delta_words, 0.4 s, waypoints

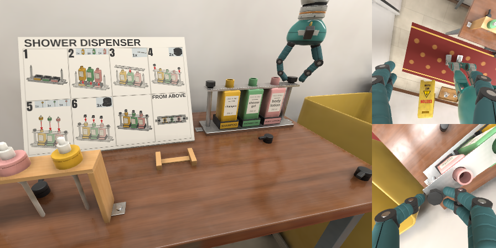R 330 106 532, 0 100 1, -91 -1 42, 30, tips 0 -24 145, 12 23 146, -12 23 147. L -445 -87 -54, 0 100 0, 89 0 45, 126, tips 0 75 145, 12 -74 147, -12 -74 147. Base. Head -27 27. Camera 265, 0 45 89, 100 0 0

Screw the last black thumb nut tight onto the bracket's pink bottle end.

R left 1 away 1 ccw 55 open 1t500499500i500501500m500501500 L right 0
